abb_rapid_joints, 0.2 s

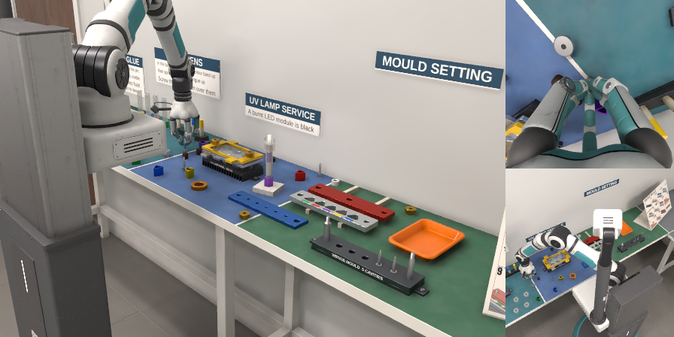R joints -36 54 85 1 40 35, 549 360 44, 0 1 -100, 100 0 0, 5, tips 0 -11 146, 10 -3 147, 6 8 146, -6 9 147, -10 -3 146. Torso joints 737. Base. Camera -470 -1050 633, 64 67 -37, 72 -69 1
MoveAbsJ [-36.1,54.4,84.8,0.7,40.5,35.4], vmax, fine, tool0;
g_MoveTo 4.8;
Set_thumb [0.0,-10.5,146.5];
Set_index [9.6,-2.9,146.6];
Set_middle [6.0,8.2,146.2];
Set_ring [-6.1,8.6,146.6];
Set_little [-10.4,-3.4,146.4];
Set_torso [736.8];
Set_base [0.0,0.0,0.0];

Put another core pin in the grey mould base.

MoveAbsJ [-36.1,53.9,84.9,0.7,40.9,35.4], vmax, fine, tool0;
g_MoveTo 0.0;
Set_thumb [0.0,-3.5,142.3];
Set_index [-2.0,0.2,139.4];
Set_middle [-0.6,0.0,139.5];
Set_ring [1.0,-1.0,139.4];
Set_little [-0.9,-0.3,139.7];
